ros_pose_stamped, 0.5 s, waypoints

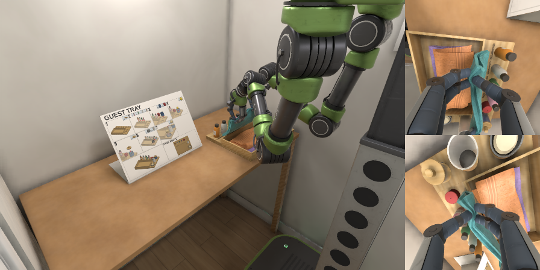R 526 -239 141, 7 0 -100, -95 31 -7, 1, tips 0 -8 141, 12 10 145, -12 10 145. L 504 -62 140, 8 0 -100, 100 0 8, 0, tips 0 8 142, 12 -10 145, -12 -9 145. Base. Camera -171 807 677, 63 -60 -50, -69 -72 -2
right_pose: {position: {x: 0.5261, y: -0.2394, z: 0.1411}, orientation: {x: -0.587, y: 0.809, z: -0.023, w: 0.028}}
right_gripper: {position: 0.0013}
right_thumb: {thumb_x: 0.0000, thumb_y: -0.0084, thumb_z: 0.1413}
right_index: {index_x: 0.0115, index_y: 0.0105, index_z: 0.1452}
right_middle: {middle_x: -0.0115, middle_y: 0.0095, middle_z: 0.1446}
left_pose: {position: {x: 0.5038, y: -0.0619, z: 0.1400}, orientation: {x: 0.707, y: 0.706, z: 0.026, w: 0.029}}
left_gripper: {position: 0.0000}
left_thumb: {thumb_x: 0.0000, thumb_y: 0.0075, thumb_z: 0.1417}
left_index: {index_x: 0.0115, index_y: -0.0097, index_z: 0.1452}
left_middle: {middle_x: -0.0115, middle_y: -0.0092, middle_z: 0.1451}
base: {forward: 0.0000, left: 0.0000, turn_left: 0.000}

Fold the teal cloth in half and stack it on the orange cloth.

right_pose: {position: {x: 0.4943, y: -0.2401, z: 0.1155}, orientation: {x: -0.586, y: 0.807, z: -0.038, w: 0.051}}
right_gripper: {position: 0.0000}
right_thumb: {thumb_x: 0.0000, thumb_y: 0.0076, thumb_z: 0.1330}
right_index: {index_x: 0.0115, index_y: -0.0048, index_z: 0.1382}
right_middle: {middle_x: -0.0115, middle_y: -0.0057, middle_z: 0.1375}
left_pose: {position: {x: 0.4758, y: -0.0621, z: 0.1170}, orientation: {x: 0.706, y: 0.705, z: 0.044, w: 0.047}}
left_thumb: {thumb_x: 0.0000, thumb_y: -0.0088, thumb_z: 0.1331}
left_index: {index_x: 0.0115, index_y: 0.0068, index_z: 0.1371}
left_middle: {middle_x: -0.0115, middle_y: 0.0074, middle_z: 0.1371}
base: {forward: 0.0000, left: 0.0002, turn_left: 0.000}
